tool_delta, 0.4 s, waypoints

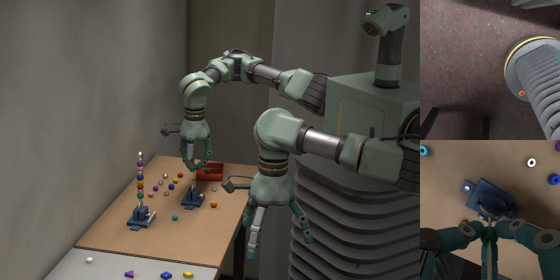R -32 723 1798, 0 100 0, 21 0 98, 14, tips 0 -16 146, 13 7 146, -14 7 146. L 139 642 1202, 0 100 0, -51 0 86, 142, tips 0 82 147, 71 -41 147, -71 -41 147. Base. Camera 844, 1 34 94, 100 -2 0

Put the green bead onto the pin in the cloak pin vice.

R501500507500500500486t500508496i492494496m509493495 L500500500500500500500 B500500500
